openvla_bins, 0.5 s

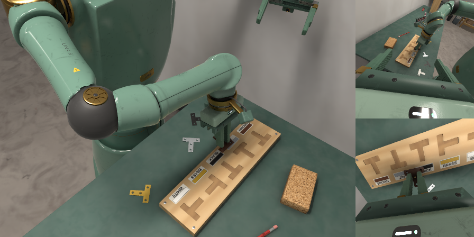R 119 56 779, 11 76 64, -71 51 -48, 13. L 276 -251 782, -40 88 -27, -91 -33 26, 110. Camera 676, 0 -68 -74

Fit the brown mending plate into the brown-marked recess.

198 110 154 136 113 125 19 128 128 128 128 128 128 255
